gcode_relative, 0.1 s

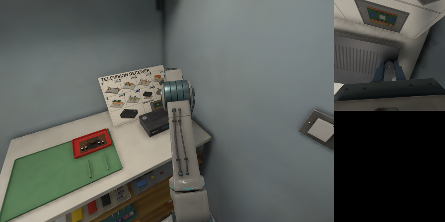R 652 -289 924, 0 -1 -100, 32 -95 1, 24. Base. Camera 0 107 1485, 69 -39 -61, -49 -87 0

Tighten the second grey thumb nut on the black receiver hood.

G91 G1 X0.0 Y0.0 Z0.0 A0.0 B0.0 C0.0 S19.6
